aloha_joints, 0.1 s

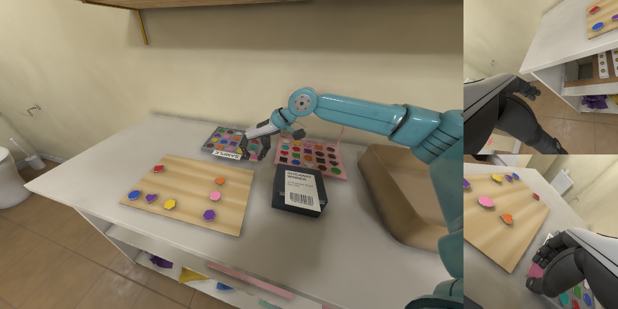R joints 111 67 -91 104 102 -56 -15, 562 -273 52, 2 1 -100, 66 75 2, 25, tips 15 27 124, 24 67 126, 6 68 125. L joints 54 112 -31 141 81 -54 48, 418 363 84, 0 0 -100, -100 0 0, 96, tips 15 12 123, 21 -106 124, 4 -106 125. Torso joints 158. Base. Head -24 38. Camera 216 -35 381, 72 -32 -62, -41 -91 0
[0.934, 1.958, -0.534, 2.465, 1.416, -0.945, 0.837, 1.00, 0.015, 0.012, 0.123, 0.021, -0.106, 0.124, 0.004, -0.106, 0.125, 1.946, 1.169, -1.591, 1.807, 1.776, -0.980, -0.254, 0.27, 0.015, 0.027, 0.124, 0.024, 0.067, 0.126, 0.006, 0.068, 0.125, 0.158, 0.000, 0.000, 0.000, -0.421, 0.665]

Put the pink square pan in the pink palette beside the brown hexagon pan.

[0.933, 1.958, -0.534, 2.466, 1.416, -0.946, 0.838, 1.00, 0.015, 0.012, 0.123, 0.021, -0.106, 0.124, 0.004, -0.106, 0.125, 1.916, 1.291, -1.552, 1.776, 1.856, -1.027, -0.415, 0.11, 0.016, 0.032, 0.123, 0.024, 0.063, 0.125, 0.006, 0.066, 0.125, 0.158, 0.000, 0.000, 0.000, -0.418, 0.663]
